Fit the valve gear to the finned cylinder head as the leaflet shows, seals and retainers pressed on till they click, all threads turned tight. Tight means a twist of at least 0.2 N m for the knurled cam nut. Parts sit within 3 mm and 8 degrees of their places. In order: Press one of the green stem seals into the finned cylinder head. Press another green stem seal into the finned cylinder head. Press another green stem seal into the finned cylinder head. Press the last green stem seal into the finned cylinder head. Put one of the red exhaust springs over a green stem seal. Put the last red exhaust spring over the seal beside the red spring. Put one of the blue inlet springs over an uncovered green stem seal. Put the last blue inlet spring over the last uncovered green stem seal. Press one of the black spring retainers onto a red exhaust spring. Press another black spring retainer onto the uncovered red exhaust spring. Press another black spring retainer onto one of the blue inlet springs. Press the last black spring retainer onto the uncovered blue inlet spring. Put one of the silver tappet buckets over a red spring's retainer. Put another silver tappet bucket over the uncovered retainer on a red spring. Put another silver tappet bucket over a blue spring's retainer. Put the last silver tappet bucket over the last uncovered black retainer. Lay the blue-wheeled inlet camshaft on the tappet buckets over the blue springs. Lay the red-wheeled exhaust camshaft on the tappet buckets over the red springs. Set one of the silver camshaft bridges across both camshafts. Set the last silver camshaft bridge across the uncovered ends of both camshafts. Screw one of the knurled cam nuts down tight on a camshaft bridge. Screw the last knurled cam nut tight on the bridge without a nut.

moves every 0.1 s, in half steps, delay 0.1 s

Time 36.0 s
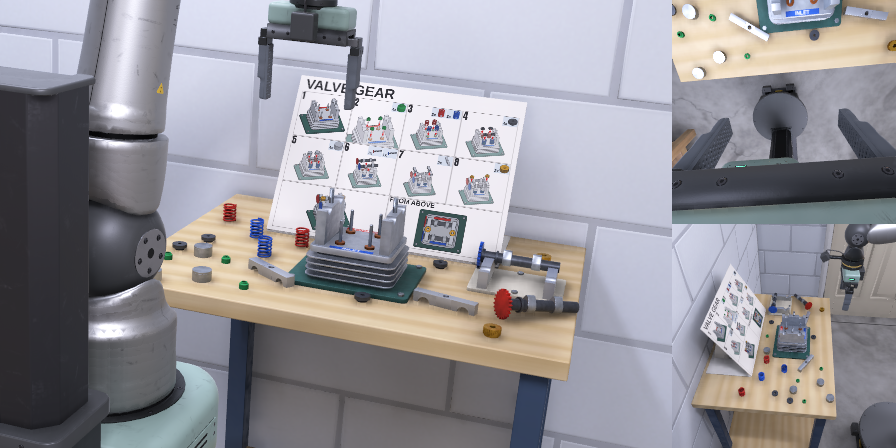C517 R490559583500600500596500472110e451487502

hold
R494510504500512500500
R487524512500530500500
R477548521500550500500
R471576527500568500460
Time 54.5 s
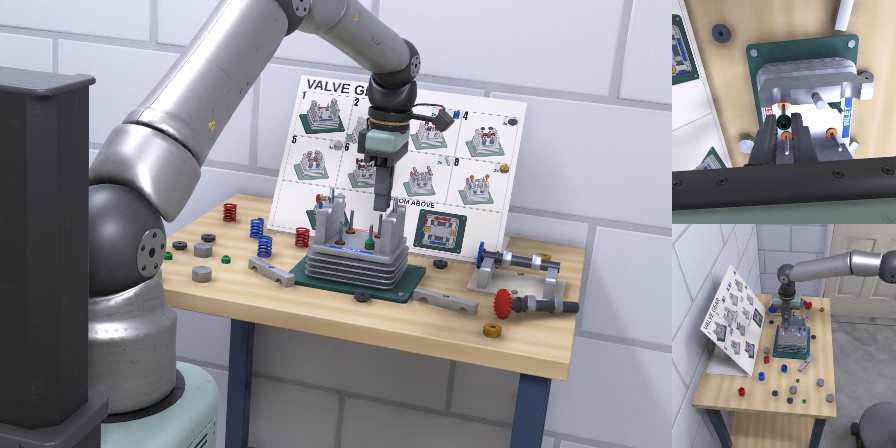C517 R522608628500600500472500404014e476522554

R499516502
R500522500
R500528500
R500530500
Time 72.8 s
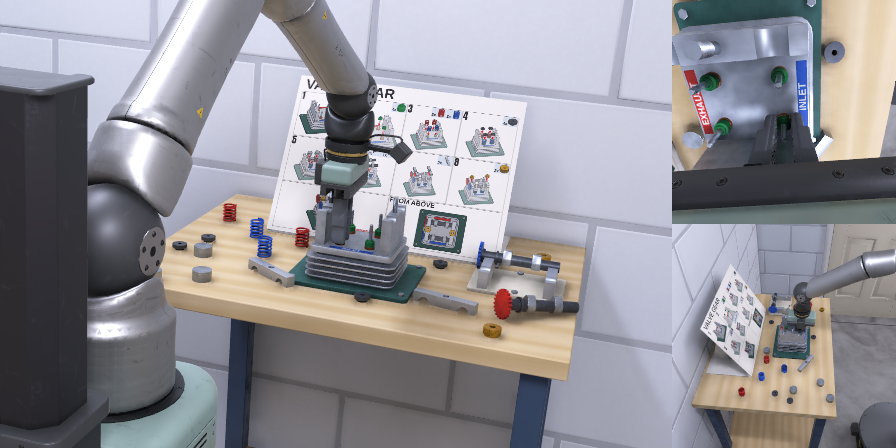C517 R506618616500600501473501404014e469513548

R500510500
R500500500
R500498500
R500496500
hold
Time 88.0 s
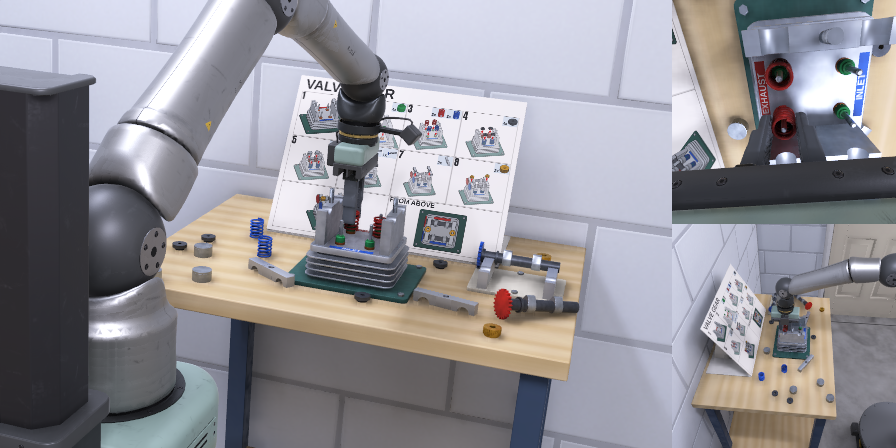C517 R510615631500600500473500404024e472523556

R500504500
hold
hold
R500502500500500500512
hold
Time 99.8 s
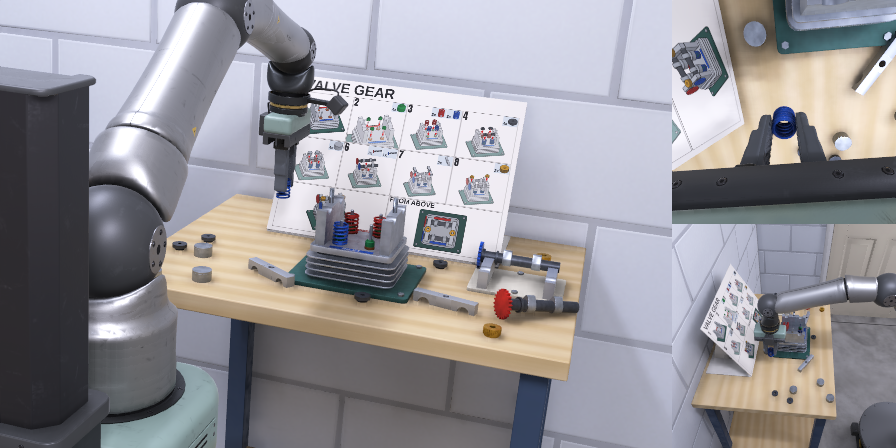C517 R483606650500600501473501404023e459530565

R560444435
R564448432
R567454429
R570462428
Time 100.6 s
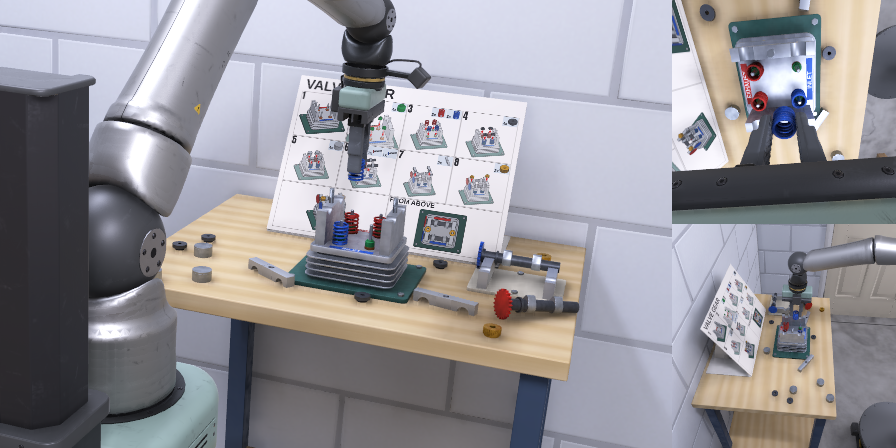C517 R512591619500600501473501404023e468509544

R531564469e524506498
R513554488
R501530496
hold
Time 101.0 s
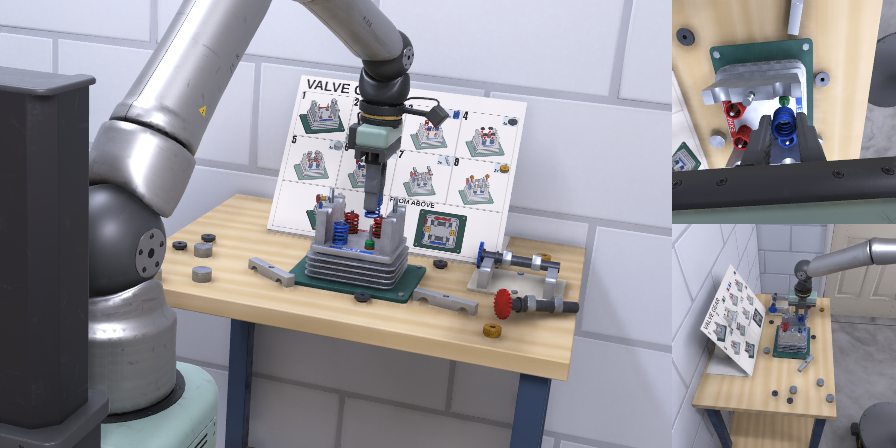C517 R517603613500600500473500404023e473509542

hold
R499500502
hold
hold
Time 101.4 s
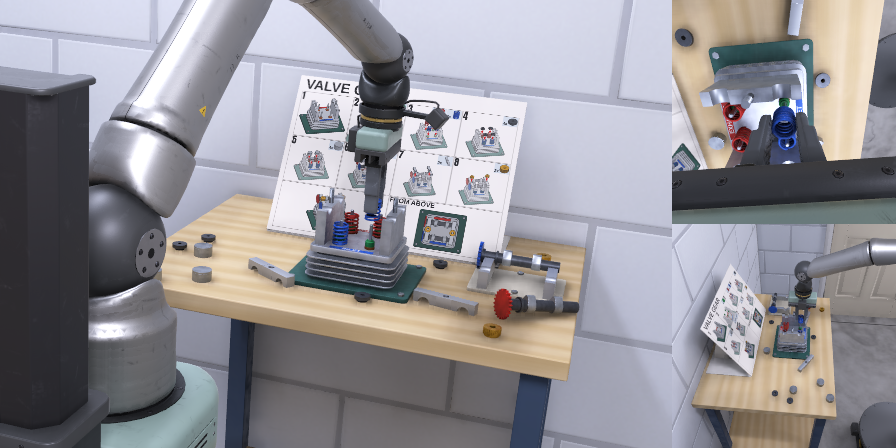C517 R518604613500600500473500404023e473509542

R500504500
R500510500
R500514500
R500518500
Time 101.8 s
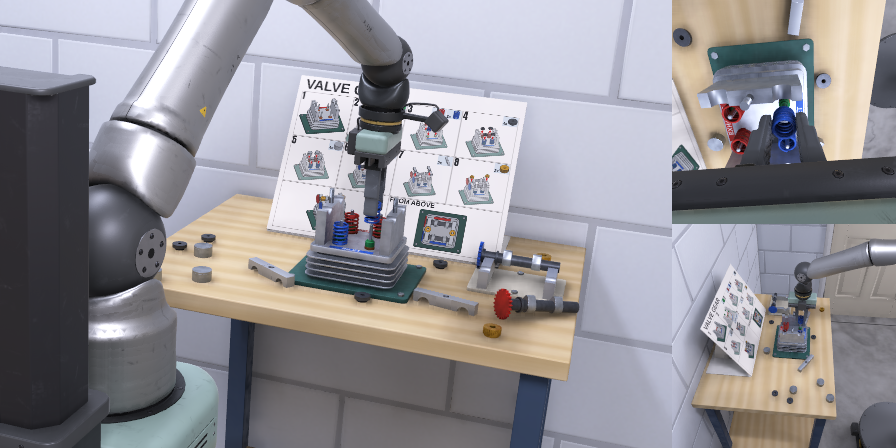C517 R517605613500600500473500404023e473510543

R500526500
R500534500
R500534500
R500532500
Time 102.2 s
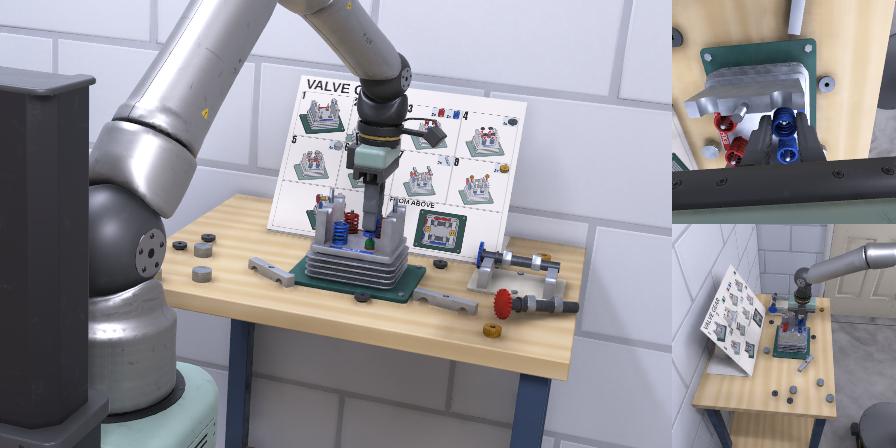C517 R517611613500600500473500404023e474511544

R500524500
R500512500
hold
hold
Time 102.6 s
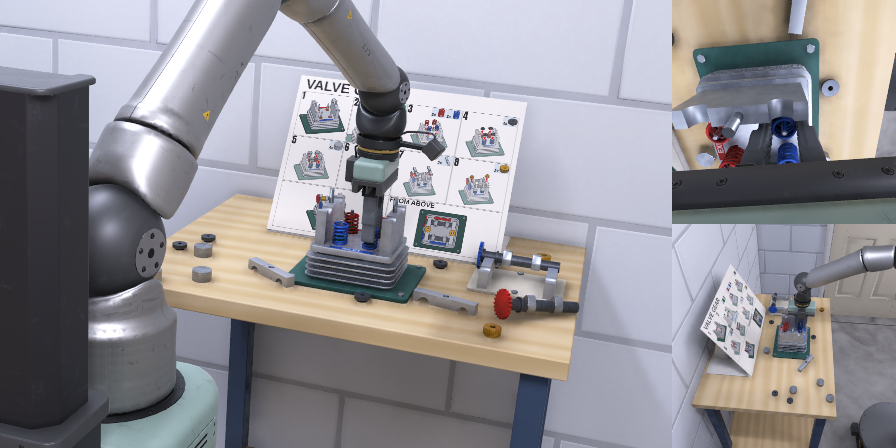C517 R517615613500600500473500404023e474513546

R500502500500500500512
hold
hold
hold
R500486500
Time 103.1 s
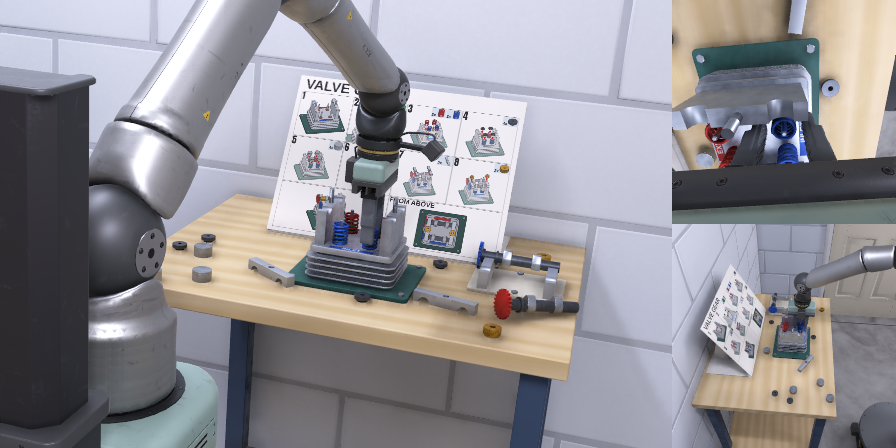C517 R517616613500600500473500404035e474513546

R502462501
R504434501
R507416505498498499500
R518408515499494497500
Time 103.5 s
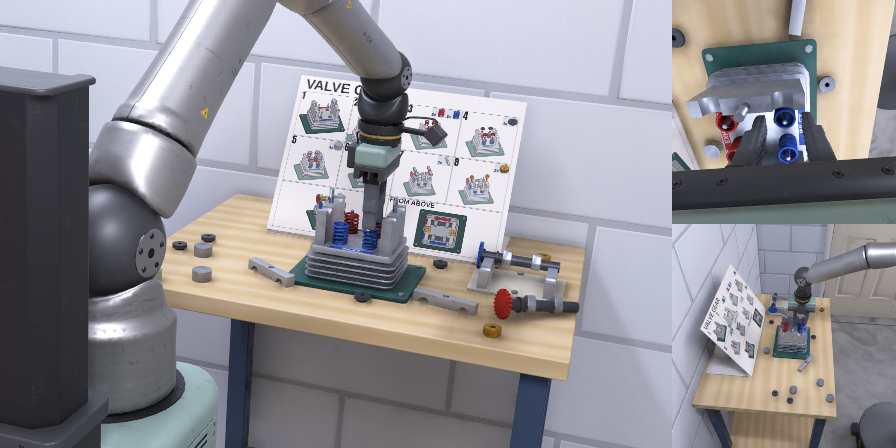C517 R518608613500600500473500404035e473511544

R532416529500490496500
R549448542500486496505
R561494555500482494500
R566534559501480492500
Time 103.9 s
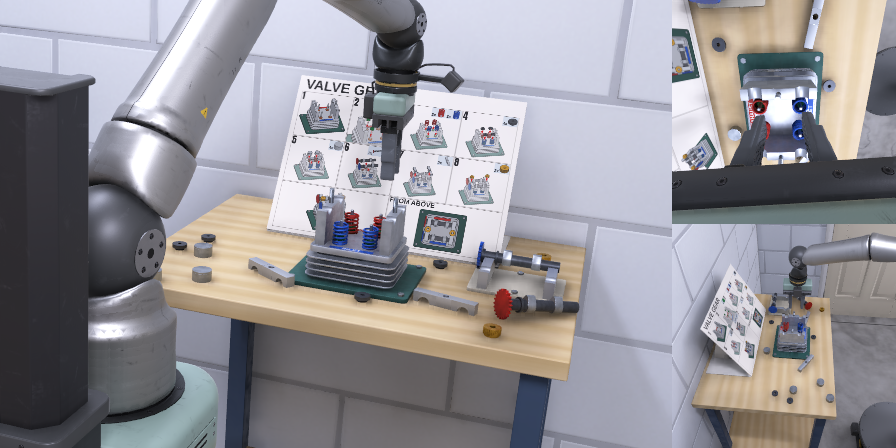C517 R525590619503600500480501402041e475512545

R563558555499480491500
R558570549499482491500
R553578547500484494500
R548580543500486494500
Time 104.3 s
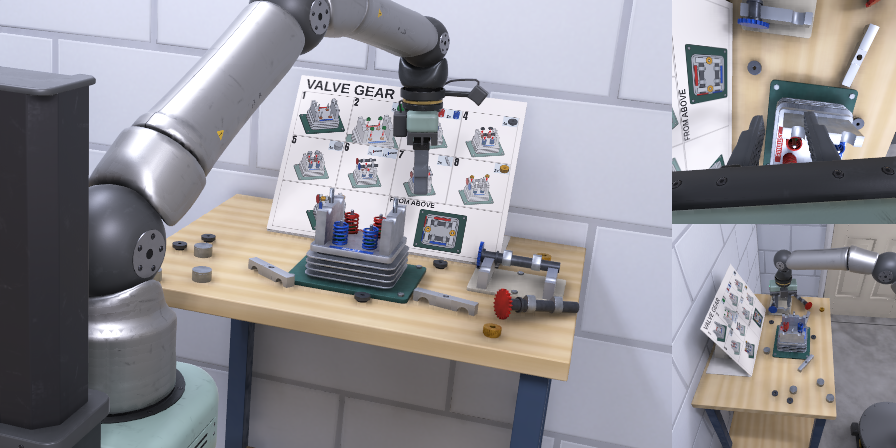C517 R538601631509600500494501400040e484529556

R547584539500486494500
R539576534500488494500
R528560523500492496500
R514536514
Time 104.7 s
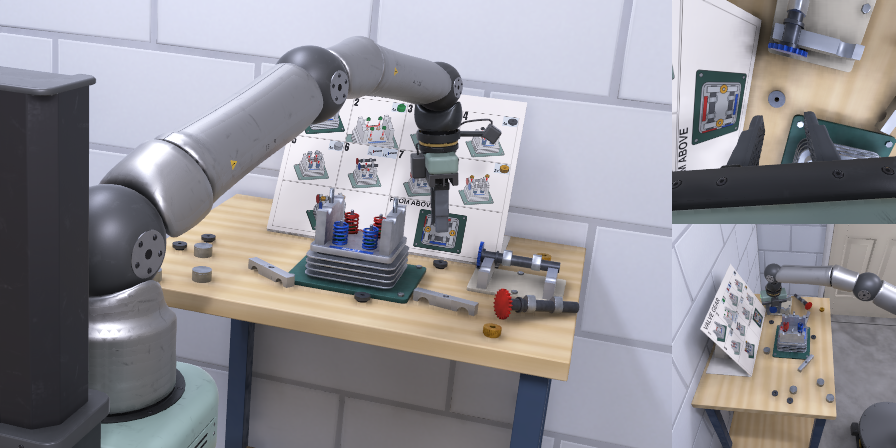C517 R548618639513599501505500400040e491552563

R506516507501498498500
hold
hold
hold
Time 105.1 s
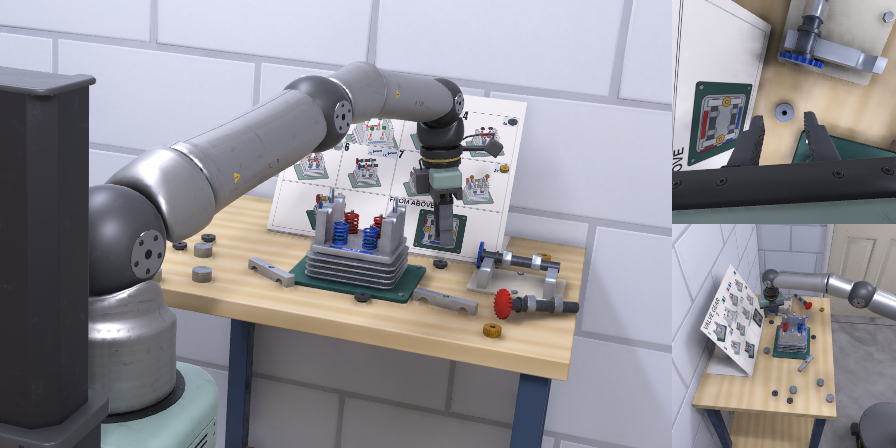C517 R550623641514599501507500400040e492559565

R500518500
R500536500
R500546500
R498540499
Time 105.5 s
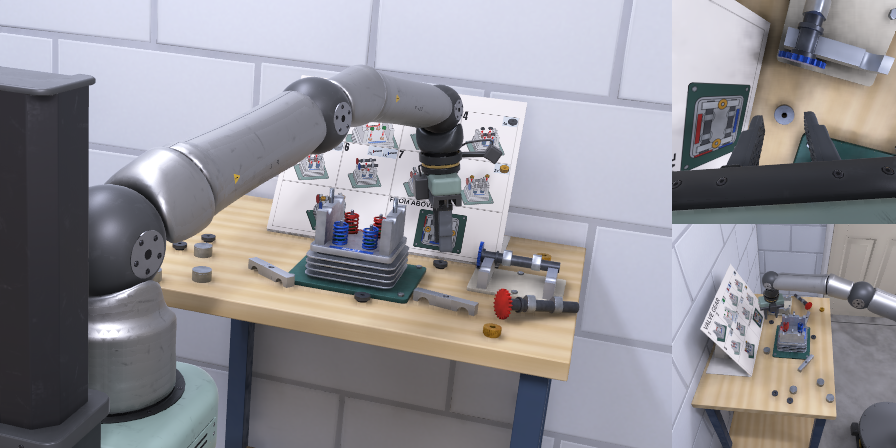C517 R550627641514599501507500400040e492560565

R500530500
R500520500
R500510500
hold
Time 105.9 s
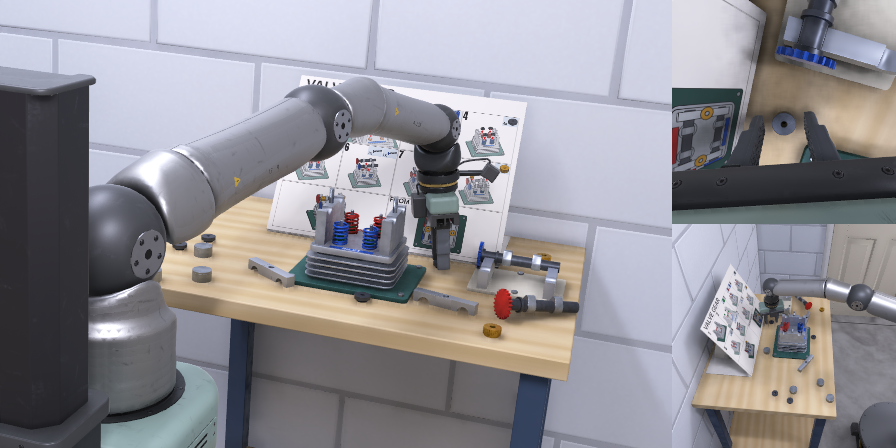C517 R550634641514599501507500400040e492562566

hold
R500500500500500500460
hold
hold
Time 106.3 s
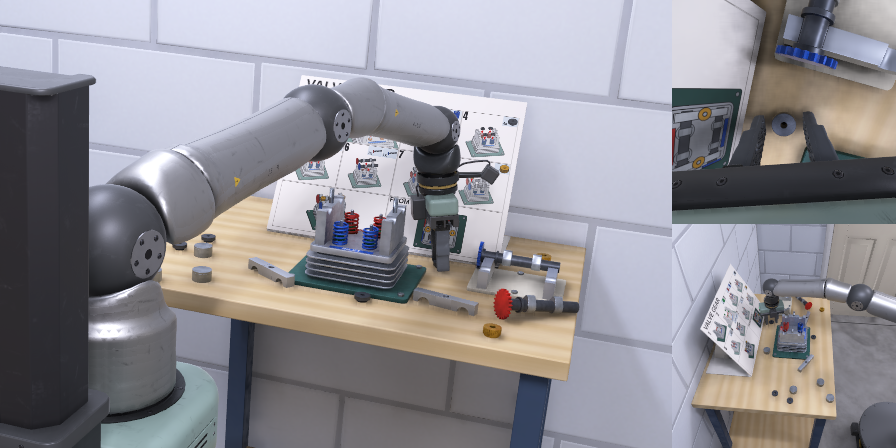C517 R550634641514599501507500400024e492562566

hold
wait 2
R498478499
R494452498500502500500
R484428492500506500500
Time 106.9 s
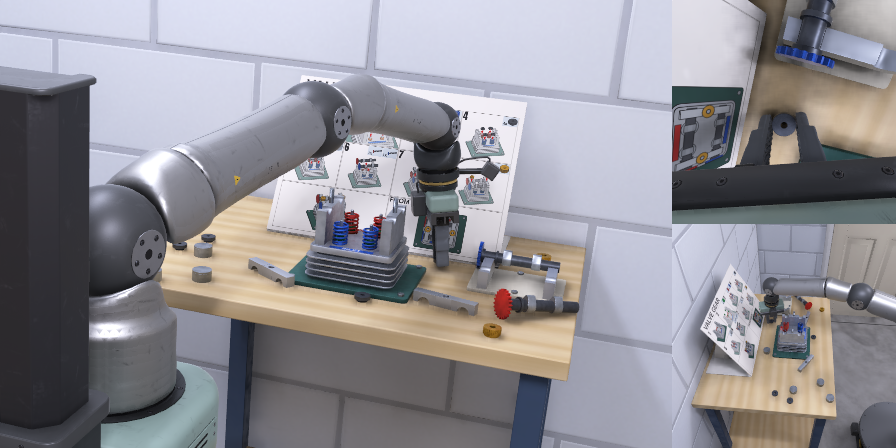C517 R550631641514599501507500400024e492561565

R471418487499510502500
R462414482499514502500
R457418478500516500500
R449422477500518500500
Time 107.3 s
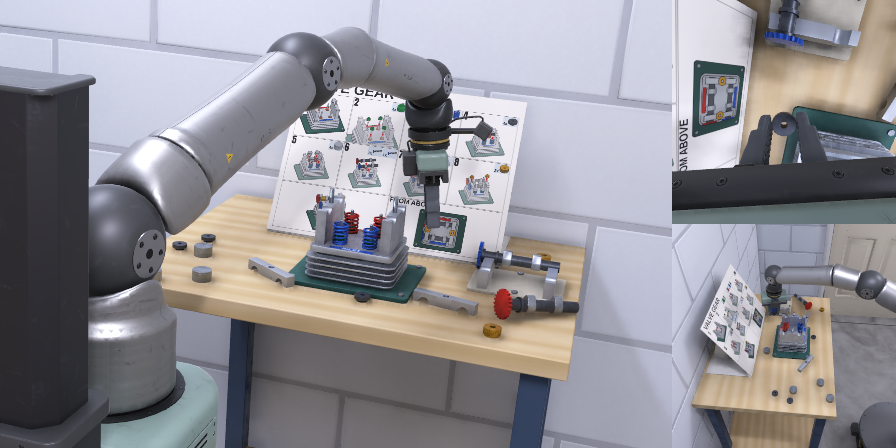C517 R543613638514599500498500400025e488545563

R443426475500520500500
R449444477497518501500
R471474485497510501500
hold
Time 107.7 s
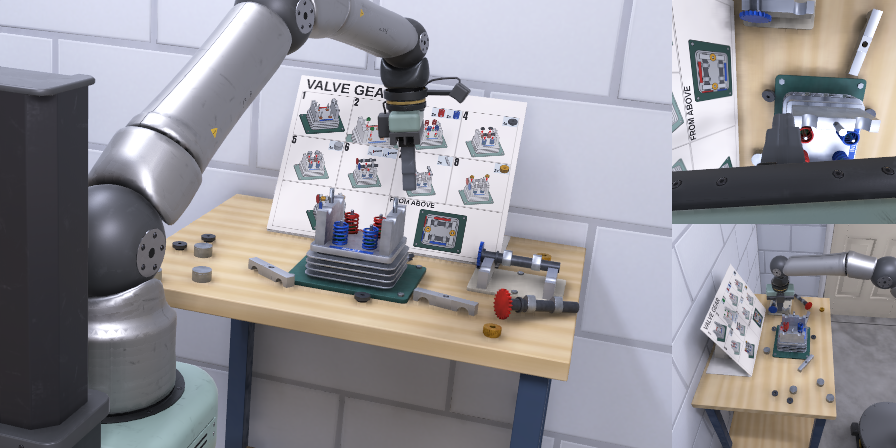C517 R532599633514599498485500401000e478528558

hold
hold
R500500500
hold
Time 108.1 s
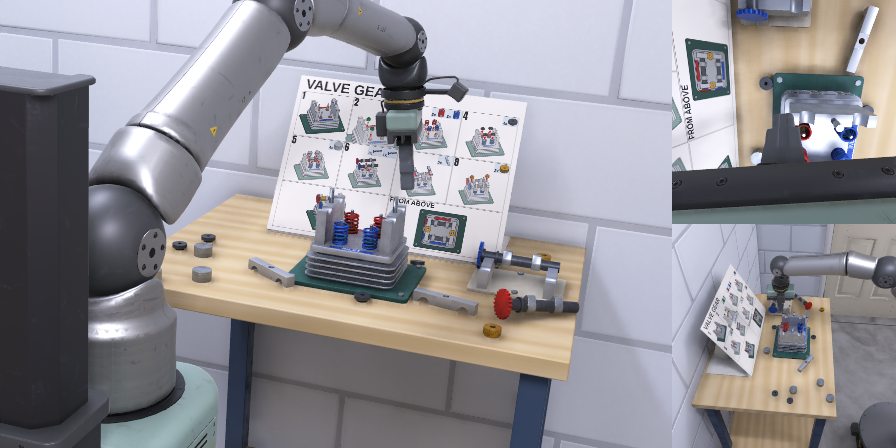C517 R532599632513599498484500401000e478527557

hold
R502476501502510501540
R505456504504526501500
R508466507507550503500
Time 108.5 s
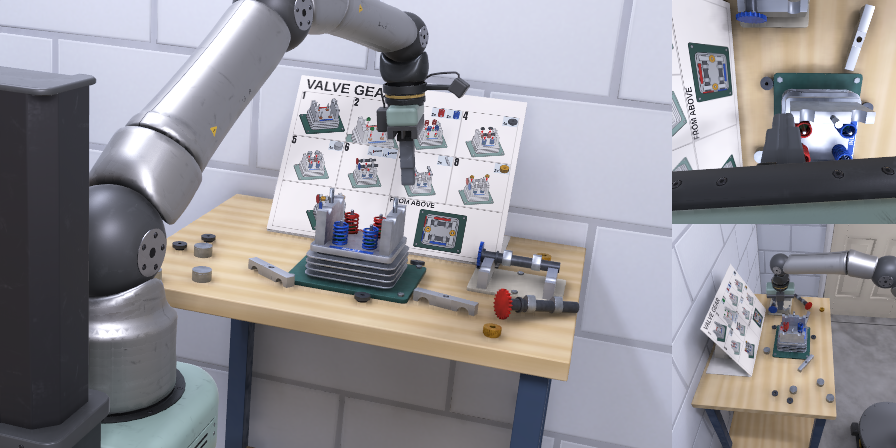C517 R532596633513599498479501402012e478527557

R511490511509570505500
R514510514509580505500
R514524514509582505500
R513536511507582505500
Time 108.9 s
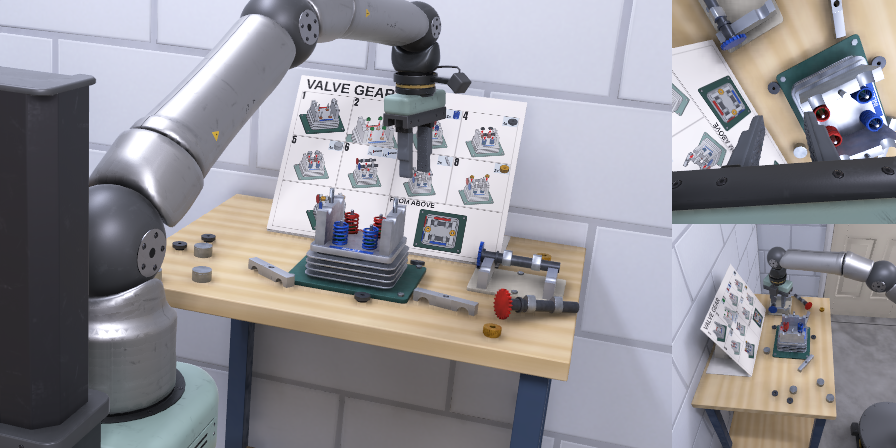C517 R535595635509600498432505427040e480532560

R515540512507582505500
R514550514507582505500
R515560512504582506500
R513572511504578506500
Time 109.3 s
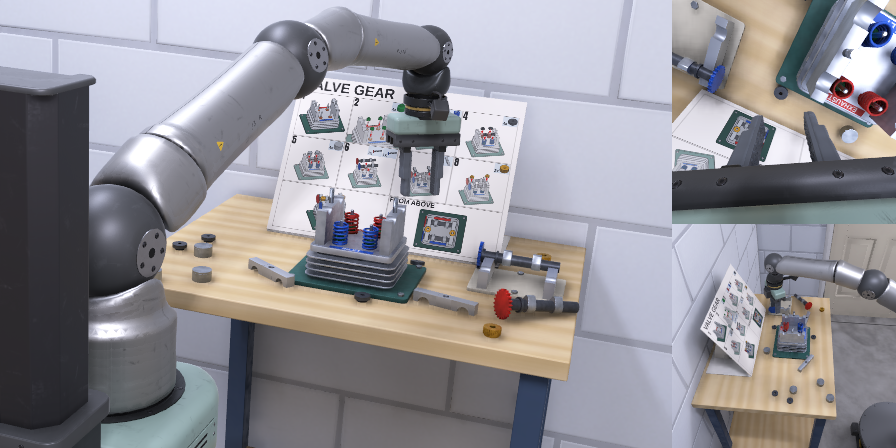C517 R538605638504600499402503482040e483542563

R511582511502570505500
R508572507503548503500
R505556504502524501500
R502528501500510500500
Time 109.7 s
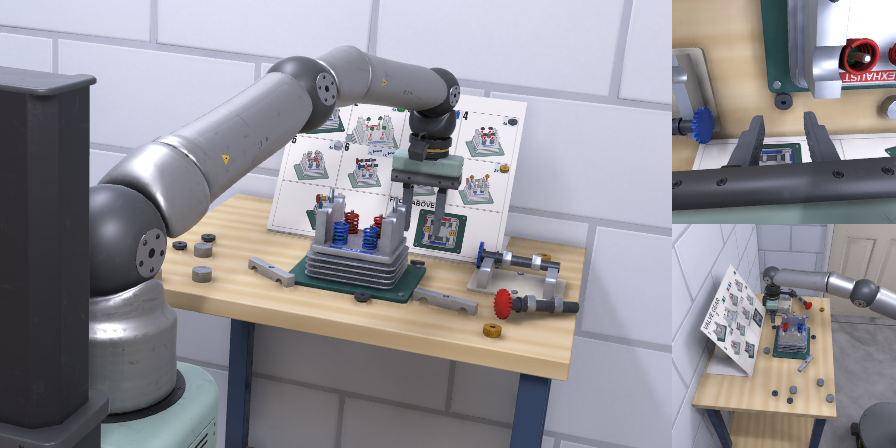C517 R540621640500600500403500526040e487553566

hold
hold
hold
R499518502
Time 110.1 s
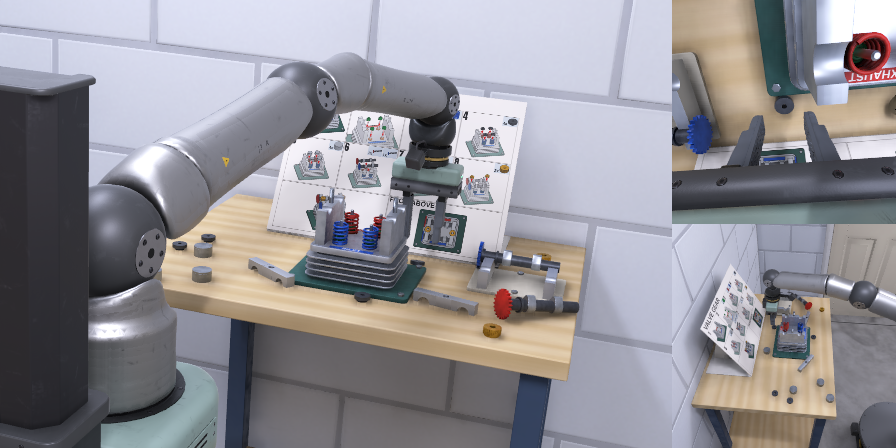C517 R540623640500600500404500528040e487555567

R500536500
R498544499
R498540499
R499530502
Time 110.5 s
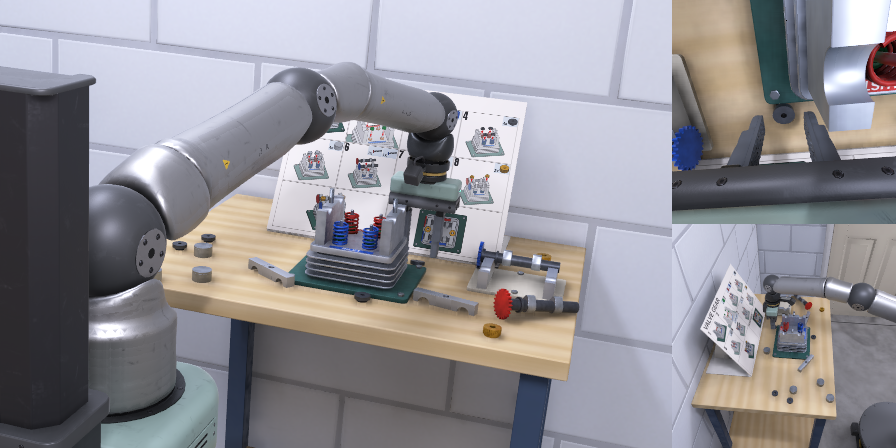C517 R540630640500600500404500528040e487557567

R500520500
R500508500
R500502500
R500500500502500501460
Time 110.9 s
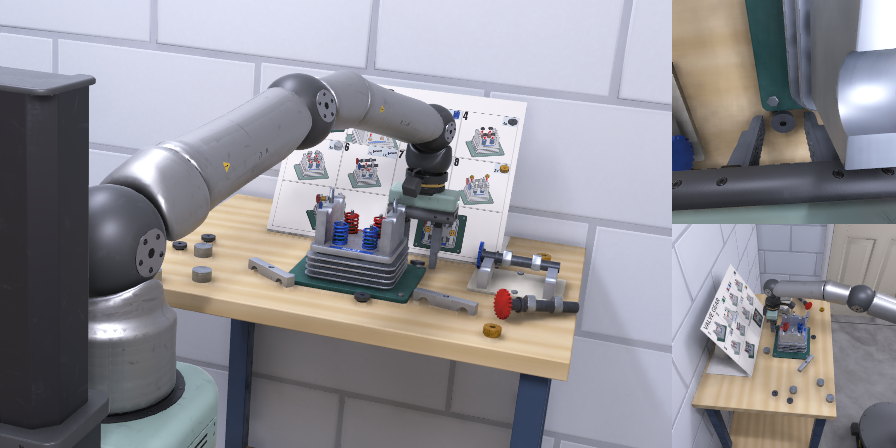C517 R540634640500600500404500528040e487559568

R500500500
R500500500500500500500
hold
hold
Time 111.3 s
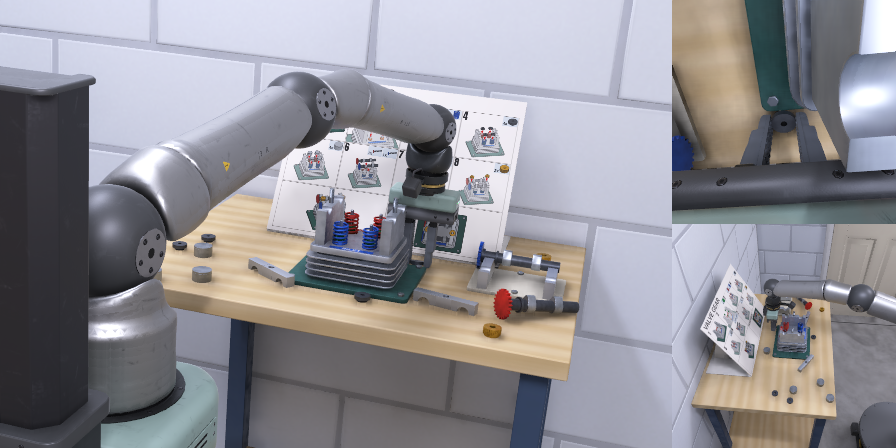C517 R540634640500600500404500528024e487559568

hold
R500474500500498500500
R498446499500496500500
R493420495501486503500
R488406491500472504500
